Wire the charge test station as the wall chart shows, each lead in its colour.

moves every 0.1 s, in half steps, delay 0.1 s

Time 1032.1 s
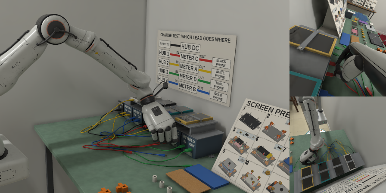C514 R531627546523594524544512411000t524558655i526575657m509564590r486561581l469559574e421510513

R493498496t500492499i499508499m499498513r500496511l501497510
R493490496t501492500i499508500m499499507
R498480499t500494501m500500503r500500506l500500505
R498478499t500498501m500500503
R494482502m500499505r500500502
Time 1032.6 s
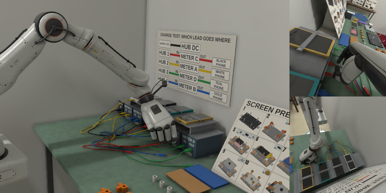C514 R530624546523594524544512411002t524550655i526583656m509562601r486557593l469556584e419508513

R485488519i500499500m500500503
R475494536498500499500t500501500i500499500m500500502
R473498543496498499500
R475500538496498499500
R488508522
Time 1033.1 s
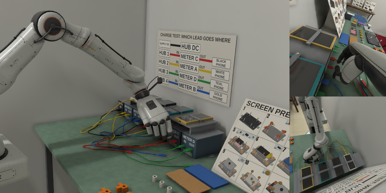C514 R525623553523595522545510411001t524551655i526583657m509562605r486557594l470556585e417508515

R496518507
R502520499
R501516498
R499506498
hold
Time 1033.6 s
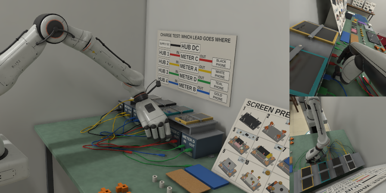C514 R524627555524595522545509411000t524551655i526583657m509562605r486557594l470556585e418510518

hold
R502504499
R506508498t500503500i500497500
Rt500505500i501495500
hold
Rt500504500i501495500
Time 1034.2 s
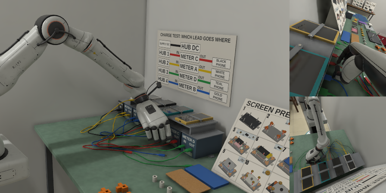C514 R525628555524595522545509411000t524554655i526580657m509562605r486557594l470556585e419511518

Rt500504500i500495500
Rt500504500i500495500
Rt500504499i500495499
Rt500505499i501494498
Rt500501499i500498499
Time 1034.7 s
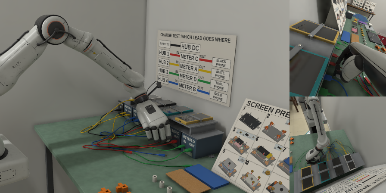C514 R525628555524595522545509411000t524557656i526576658m509562605r486557594l470556585e419511518

Rt501508495i502492495m500500499r500501498l501500498
Rt502515491i503485491m500500496r500500496l501500496
Rt503520488i504481488m500500495r500500496
R499496498m500500495r500500496l501501496
R500494500m500500495r500500496l501501496
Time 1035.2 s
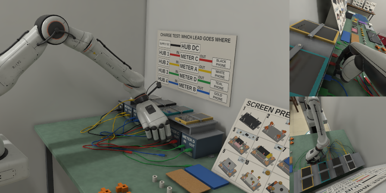C514 R525629555524595522545509411000t525558655i527575657m509562601r486557590l470556581e419511518

R501492502m500500496r500500496
R501492504m500500496r500501496l500501497
R501494504m500500496r500501496l500501497
R504496505m500500496r500501496l500501497
R507496504m500500496r499501496l500501497
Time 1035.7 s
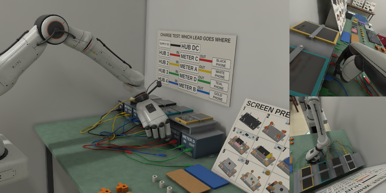C514 R525627556524595522545509411000t524558655i526574657m509562594r486558584l470557576e419511518

R510496506m500501497
Rm500501497r499502498l500501498
Rm500502498l500501499
Rr500502499
Rr500502499
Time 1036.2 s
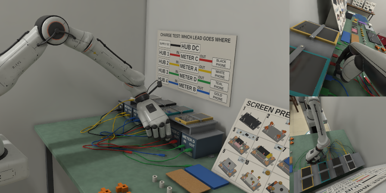C514 R526628556523595522544509411000t524558655i526575657m510564589r486560580l469559572e419511519

hold
R502496501t503516490i504485490m500499502r500500501l501499501
R493496496t501506495i501495495m500498507r500498506l501498505
R490496494t500496499i499505499m499498513r500497511l501497509
Rt500493500i499508500m499499509r500498507l501497510
R495492495t500492500i499508500
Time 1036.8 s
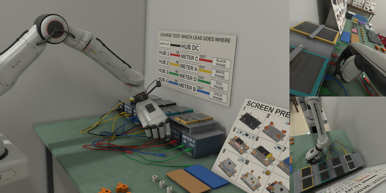C514 R525627556524595522545509411000t524557654i526577656m509561599r486558588l470556579e418510518

R497484497m500500503r500500503
R498478499t500498500i500501500m500500503l500500502
R498478499m500500503r500500503
R504484486m500501503r500500503
R518494468
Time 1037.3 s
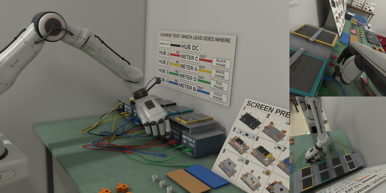C514 R524623555524595522545509411001t524550654i526584657m509561603r486558592l469555585e417508517

R528498453
R532498445m500500501
R534498443
R533498447499500498500
R528498453
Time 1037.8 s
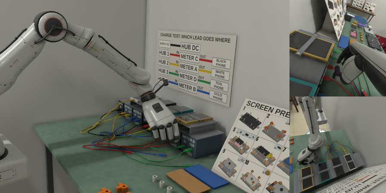C514 R533623542523595522545509411001t524550655i526583657m509562605r486558594l469555585e420508512

R522498461
R515504473
R506514490
R502518499
R501516502
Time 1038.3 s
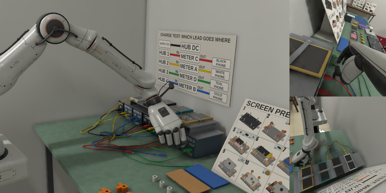C514 R538626535524595522545509411001t524550655i526583657m509562605r486558594l469555585e423510509

R498510501
hold
hold
R499498498
R500502500
R502506499t500503500i500497500
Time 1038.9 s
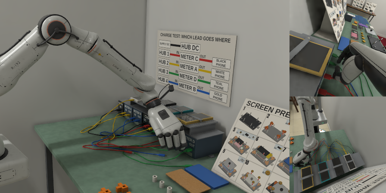C514 R538627535524595522545509411001t524550655i526583657m509562605r486558594l469555585e424511509

Rt500505500i500495500
hold
Rt500504500i501495500
Rt500503500i501495500
Rt500503500i501495500
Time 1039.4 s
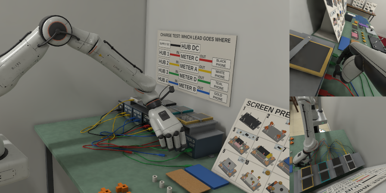C514 R538628535524595521545509411000t524555655i526579657m509562605r486558594l469555585e424511510

Rt500504500i500495499
Rt500504500i500495499
Rt500505499
Rt501504498i501495497r500500499l501500499
Rt502511494i503488493m500500496r500500496l501501497
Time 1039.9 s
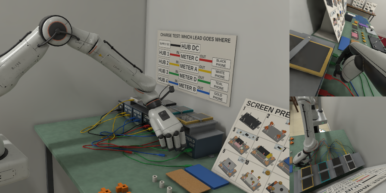C514 R538628535524595521545509411000t524557656i526575658m509562605r486558594l469555585e424511510

Rt503518489i504482488m500499495l501501496
R499496498t503519489i504480487r500500496l501501496
R502492499t502517490i502483489m500500495r500500496l501501496
R502492499t502515492i503485491m500500495r500500496
R502492499i503485490r500501496l500501497
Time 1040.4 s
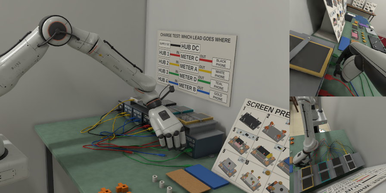C514 R538628535524595521545509411000t524558655i526574658m509561600r486558588l470557580e424511510

R504494501t503516491i504484490m500500496r500501496l500500497
R504494501t503518489i504482488m500500496r499501496l500501497
R505496503t503519488i504481487m500500496r499501496l500501497
R507496504m500501496r499501497l500501497
Rt503519489r500501497l500501497
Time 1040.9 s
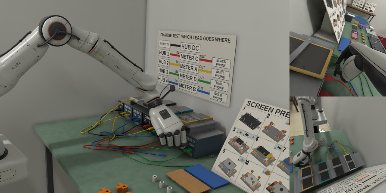C514 R539627535524595521545509411000t524558655i526574658m509561593r486559582l469558575e425511509

Rm500502498r500502498
hold
hold
R498496499t503517490i504483489m500500501r500501501l500500501
R491496496t502507495i502493494m500498504r500500504l500500504
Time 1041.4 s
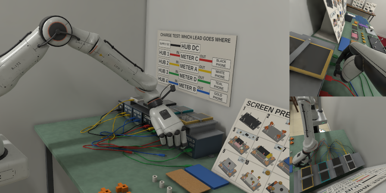C514 R539627535524595521545509411000t524558655i526574658m509563589r486561579l469559572e425512510

R491496496t501496499i500504498m500498510r500497512l501497509
Rt500493499i499508499r500498508l501496510
R495490495t500492500i498509499l501498507
R497482497i499506501m499500503r500500503l501499504
R498478499t500498500i500501500m499500503
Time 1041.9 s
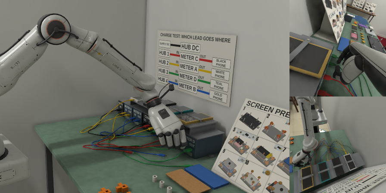C514 R538625534524595522545509411001t524550654i525584656m509561600r486558590l469556583e423510509

R499480496m500500503
R509488481i500499500m500500503r500499502
R521496463500498500500m500500503
R524500458m500501503
R519500464
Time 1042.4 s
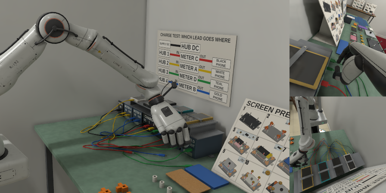C514 R541623529524595522546509412001t524550654i526583657m509561604r486557593l470555585e423509507

R511508480
R505516495
R501518502
R501514502
hold
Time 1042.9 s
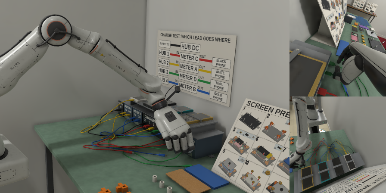C514 R544626526524595522546509412001t524550654i526583657m509562605r486557593l470555585e426511505

hold
hold
R498498499
R498500499
R500504500
R502506499
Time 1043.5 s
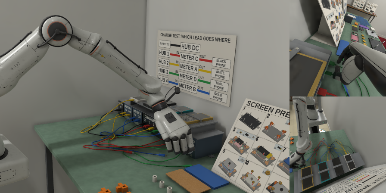C514 R544628526524595522546509412001t524550654i526583657m509562605r486557593l470555585e427512505

hold
hold
R498498499t500502500i500497500
Rt500505500i500495500
hold
Ri501495500
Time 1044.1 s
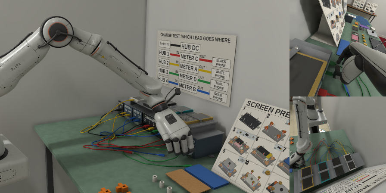C514 R544628526524595522546509412000t524553654i526580657m509562605r486557593l470555585e427512505

Rt500503501i501495500
Rt500503500i501495499
Rt500504500i500495499
Rt500504500i500495499
Rt500505500
Rt501503498i501496498
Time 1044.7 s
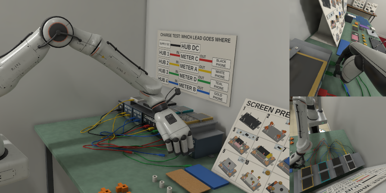C514 R544628526524595522546509412000t524557655i526575658m509562605r486557593l470555585e427512505

Rt502511494i503489493m500500497r500500497l500501497
Rt503517489i504482488m500499495r500500496l501500496
R500496500t503520488i504480487r500500496l501501496
R502492499t502518490i502483489m500500495r500500496l501501496
R502492499t502515492i503485491m500500495r500500496l501501496
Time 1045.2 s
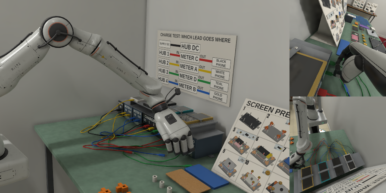C514 R544628526524595522546509412000t524558655i527574657m509561601r486557589l470556581e427512505

R502492501r500501496
R503494503t502516491i503484490m500500496r499501496l500501497
R505494503t503518489i504482488m500500496r499501496l500501497
R505496505t503519488i504481487m500500496r499501496l500501497
R508496506m500501496l500501497
